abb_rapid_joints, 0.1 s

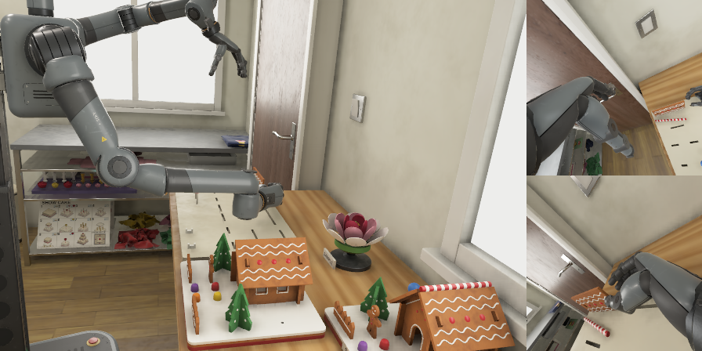R joints 16 19 2 68 102 -43 -5, 662 -189 82, 24 96 -17, 97 -24 0, 21, tips 16 28 124, 25 65 124, 6 65 124, -13 40 67. L joints 98 54 -70 88 -104 80 -124, 606 36 428, 0 0 -100, -100 0 0, 96, tips 17 13 122, 29 -106 123, 6 -107 125, -18 -107 121. Torso joints 769. Base. Camera 28 -1312 513, 46 84 -29, 88 -46 8
T_ROB_R: MoveAbsJ [15.8,18.7,2.1,68.3,101.9,-42.5,-4.8], vmax, fine, tool0;
T_ROB_R: g_MoveTo 20.6;
T_ROB_R: Set_thumb [16.3,28.1,123.7];
T_ROB_R: Set_index [25.2,65.0,124.2];
T_ROB_R: Set_middle [5.6,65.4,124.4];
T_ROB_R: Set_ring [-13.1,40.0,66.5];
T_ROB_L: MoveAbsJ [98.1,54.4,-70.3,88.0,-104.1,79.6,-123.7], vmax, fine, tool0;
T_ROB_L: g_MoveTo 96.0;
T_ROB_L: Set_thumb [16.9,12.6,122.0];
T_ROB_L: Set_index [29.1,-106.0,123.5];
T_ROB_L: Set_middle [5.6,-106.9,124.6];
T_ROB_L: Set_ring [-18.0,-107.0,121.0];
Set_torso [769.3];
Set_base [0.0,0.0,0.0];

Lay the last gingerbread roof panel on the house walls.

T_ROB_R: MoveAbsJ [16.1,18.2,1.8,68.1,101.4,-42.0,-4.8], vmax, fine, tool0;
T_ROB_R: g_MoveTo 19.6;
T_ROB_R: Set_thumb [16.8,30.1,123.7];
T_ROB_R: Set_index [25.0,65.0,124.2];
T_ROB_R: Set_middle [5.6,64.4,124.4];
T_ROB_R: Set_ring [-13.3,40.1,65.8];
